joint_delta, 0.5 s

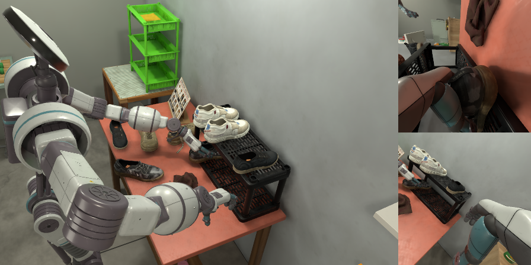R joints 8 108 -30 123 40 -13 58, 519 -472 332, 17 4 -98, 95 25 18, 92, tips 21 2 153, 30 114 154, 6 114 154. L joints 44 32 -50 72 89 -23 -113, 826 143 76, 81 -4 -59, 2 100 -3, 92, tips 21 -2 153, 30 -114 155, 6 -114 154. Torso joints 561. Base. Camera -20 -1189 1399, 40 69 -61, 88 -46 7

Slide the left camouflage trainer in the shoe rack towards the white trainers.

R460440580507530447434501t500500500i500500500m500500500 L500500500499500500499501t500500500i500500500m500500500 B500500500
